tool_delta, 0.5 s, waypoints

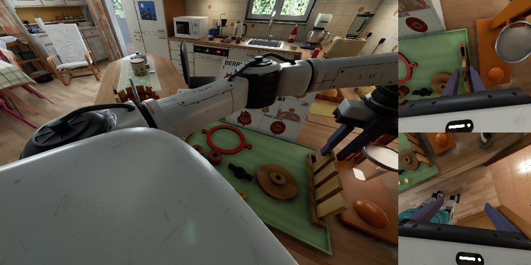R 369 124 -181, 0 100 0, 53 0 -85, 128. L 415 343 261, 0 100 0, 90 0 -45, 31. Base. Head 58 44. Camera 471, 0 69 72, 100 0 0

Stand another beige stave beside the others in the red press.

R500500500 L500500511500500500469 B500500500 E499500
